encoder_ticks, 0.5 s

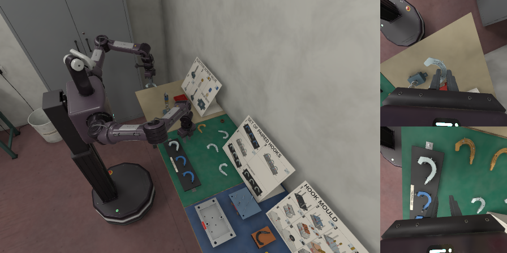R joints 112 38 -121 93 -71 16 -144, 522 -218 121, 0 0 -100, 95 30 0, 26. L joints 132 61 -129 104 -84 17 96, 461 351 196, 1 1 -100, 51 86 1, 14. Torso joints 703. Base. Camera 205 -1024 1207, 26 62 -74, 92 -39 0
3318,2480,669,3107,1236,2228,405,26,3546,2740,577,3229,1095,2244,3143,14,703,0,0,2048

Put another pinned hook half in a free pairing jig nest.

3320,2481,666,3100,1234,2230,397,26,3529,2587,645,3391,1186,2295,3362,0,704,0,0,2048
